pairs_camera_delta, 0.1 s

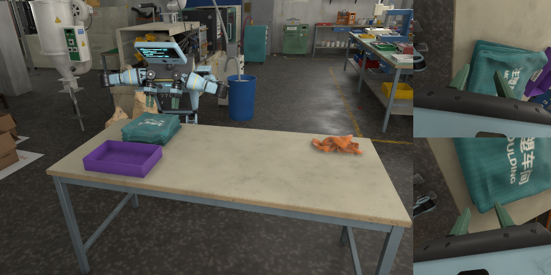R -394 -222 2027, -6 100 8, -26 6 -96, 53. L -214 -205 1985, -9 99 8, -26 6 -96, 55. Base. Camera 788, -3 -90 -43

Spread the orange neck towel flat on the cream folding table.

R: position x=-2 y=-2 z=-2 rotation rx=+0.3 ry=+0.8 rz=+0.1 | L: position x=-1 y=-2 z=-3 rotation rx=+0.3 ry=+1.1 rz=+0.0 | base forward=+0 left=+0 turn_left=+0.0
